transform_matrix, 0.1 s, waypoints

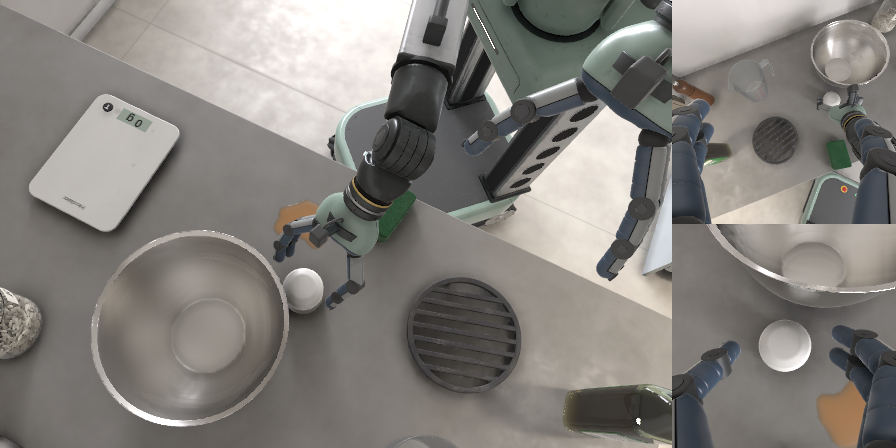R 549 452 92, 57 27 -78, 44 -90 0, 82, tips 0 -49 146, 12 50 147, -12 50 147. L 365 530 432, 53 31 -79, 37 -92 -12, 126, tips 0 75 145, 12 -74 147, -12 -74 147. Camera 602 630 828, -15 -31 -94, -95 32 4
right matrix: 0.698 0.437 0.567 0.549 0.340 -0.900 0.274 0.452 0.630 0.001 -0.777 0.092; gripper: 0.082; thumb: 0.000 -0.049 0.146; index: 0.012 0.050 0.147; middle: -0.012 0.050 0.147
left matrix: 0.760 0.370 0.534 0.365 0.228 -0.922 0.313 0.530 0.608 -0.116 -0.785 0.432; gripper: 0.126; thumb: 0.000 0.075 0.145; index: 0.012 -0.074 0.147; middle: -0.012 -0.074 0.147

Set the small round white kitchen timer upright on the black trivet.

right matrix: 0.696 0.441 0.567 0.554 0.343 -0.897 0.278 0.455 0.631 0.001 -0.775 0.068; gripper: 0.079; index: 0.012 0.048 0.147; middle: -0.012 0.048 0.147
left matrix: 0.766 0.368 0.527 0.365 0.231 -0.922 0.310 0.530 0.600 -0.116 -0.792 0.431
